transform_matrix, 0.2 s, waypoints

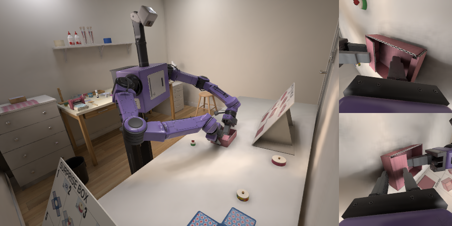R 521 -61 43, 17 64 -75, 19 72 66, 41. L 542 21 16, -9 -64 -76, 25 72 -64, 0. Camera 666 -903 552, -43 82 -37, 90 43 -9
right matrix: -0.968 0.185 0.167 0.521 0.249 0.724 0.643 -0.061 -0.002 0.664 -0.748 0.043; gripper: 0.041
left matrix: -0.965 0.246 -0.094 0.542 0.248 0.724 -0.644 0.021 -0.091 -0.645 -0.759 0.016; gripper: 0.000

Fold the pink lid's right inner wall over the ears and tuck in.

right matrix: -0.969 0.204 0.143 0.522 0.249 0.794 0.555 -0.059 -0.001 0.573 -0.820 0.040
left matrix: -0.964 0.247 -0.094 0.542 0.249 0.729 -0.638 0.022 -0.089 -0.638 -0.765 0.010
